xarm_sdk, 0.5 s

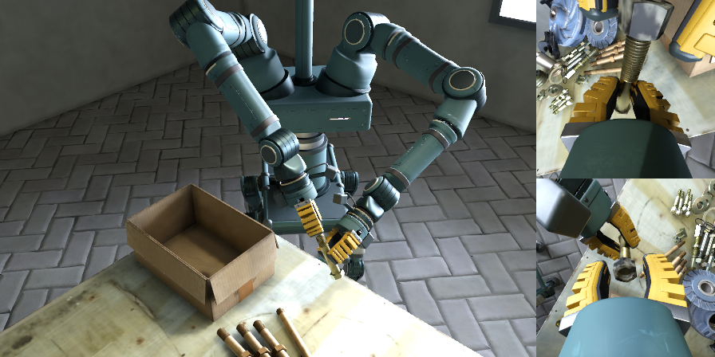R 635 -29 193, 32 38 -87, 94 -8 32, 46. L 659 6 121, 59 -69 -41, -79 -40 -47, 16. Camera 1517 -141 933, -82 1 -57, 3 100 -3
right.set_servo_cartesian([635.2, -29.2, 192.6, 159.7, -22.6, 93.5])
right.set_gripper_position(451)
left.set_servo_cartesian([658.6, 5.7, 120.6, -131.1, -51.7, -105.0])
left.set_gripper_position(160)

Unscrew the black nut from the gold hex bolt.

right.set_servo_cartesian([635.1, -29.3, 192.7, 159.7, -22.7, 93.4])
right.set_gripper_position(218)
left.set_servo_cartesian([658.3, 5.7, 121.6, -131.0, -51.8, -105.1])
left.set_gripper_position(69)
